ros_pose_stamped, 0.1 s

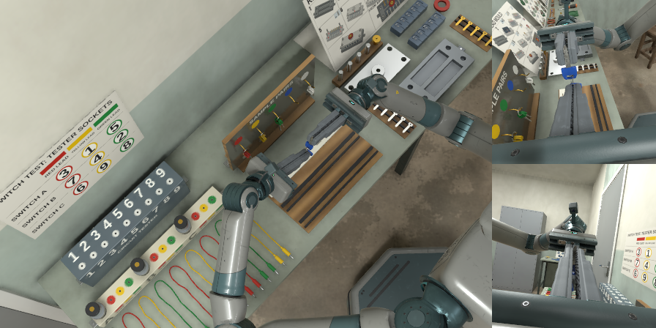R 568 35 349, 0 96 29, 100 0 0, 6. L 566 76 303, -1 -86 -51, -100 1 1, 1. Base. Camera 185 508 1813, 30 -19 -94, -71 -70 -8
right_pose: {position: {x: 0.5680, y: 0.0352, z: 0.3488}, orientation: {x: -0.420, y: -0.423, z: -0.569, w: 0.567}}
right_gripper: {position: 0.0059}
left_pose: {position: {x: 0.5659, y: 0.0761, z: 0.3033}, orientation: {x: 0.612, y: -0.617, z: 0.346, w: 0.353}}
left_gripper: {position: 0.0010}
base: {forward: 0.0000, left: 0.0000, turn_left: 0.000}

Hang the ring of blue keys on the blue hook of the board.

right_pose: {position: {x: 0.5681, y: 0.0316, z: 0.3458}, orientation: {x: -0.394, y: -0.392, z: -0.587, w: 0.588}}
right_gripper: {position: 0.0000}
left_pose: {position: {x: 0.5667, y: 0.0726, z: 0.2984}, orientation: {x: 0.542, y: -0.543, z: 0.452, w: 0.455}}
left_gripper: {position: 0.0001}
base: {forward: 0.0000, left: 0.0000, turn_left: 0.001}
